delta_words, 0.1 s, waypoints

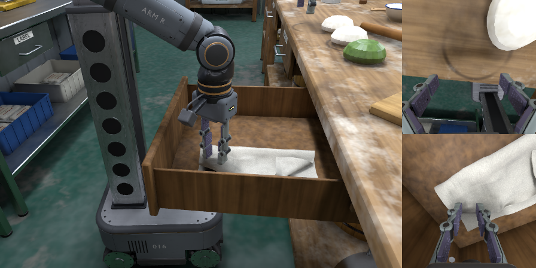R 20 394 538, 0 100 1, 80 0 -61, 27. L 355 225 1127, 0 100 0, 1 0 -100, 106. Camera 1079, -1 54 84, 100 3 0

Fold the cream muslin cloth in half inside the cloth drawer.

R down 15 ccw 1 L right 0 tipaway 0
